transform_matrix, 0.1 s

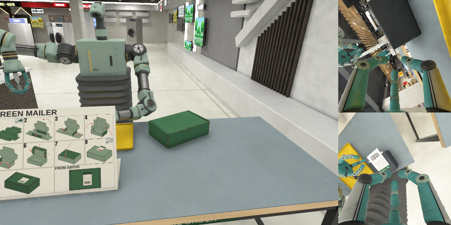R 339 -369 234, 12 10 -99, -89 -44 -15, 19, tips 0 -18 146, 15 9 147, -15 9 147. L 436 -197 91, -18 -97 -16, 0 17 -99, 34, tips 0 25 147, 21 -12 147, -21 -13 147. Base. Camera 1445 190 553, -91 15 -39, 15 99 2
right matrix: 0.449 -0.886 0.118 0.339 -0.893 -0.439 0.101 -0.369 -0.037 -0.151 -0.988 0.234; gripper: 0.019; thumb: 0.000 -0.018 0.146; index: 0.015 0.009 0.147; middle: -0.015 0.009 0.147
left matrix: -0.984 -0.004 -0.178 0.436 0.175 0.168 -0.970 -0.197 0.033 -0.986 -0.165 0.091; gripper: 0.034; thumb: 0.000 0.025 0.147; index: 0.021 -0.012 0.147; middle: -0.021 -0.013 0.147
base: 0.000 0.000 0.000

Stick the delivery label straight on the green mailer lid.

right matrix: 0.449 -0.886 0.118 0.339 -0.893 -0.439 0.102 -0.369 -0.038 -0.151 -0.988 0.233; gripper: 0.020
left matrix: -0.985 -0.004 -0.171 0.430 0.169 0.133 -0.977 -0.243 0.027 -0.991 -0.130 0.082; index: 0.022 -0.012 0.147; middle: -0.022 -0.013 0.147
